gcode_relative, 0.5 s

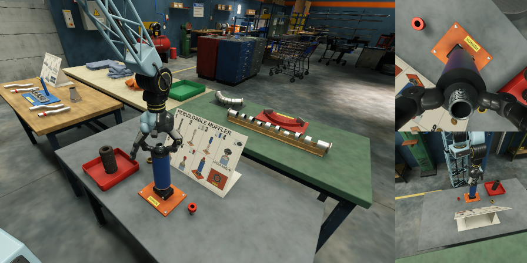R 593 -115 254, -1 0 -100, -40 91 1, 38, tips 0 -32 157, 30 95 176, 0 29 159, -30 97 176. Base. Camera 136 -439 702, 79 30 -54, 38 -92 4

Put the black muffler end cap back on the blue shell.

G91 G1 X0.5 Y-0.2 Z-2.1 A0.0 B0.0 C0.0 S51.7
M100 (thumb) 0.0 -19.5 8.1
M100 (index) 0.0 13.4 -7.0
M100 (middle) 0.0 27.8 11.1
M100 (ring) 0.0 12.9 -7.7
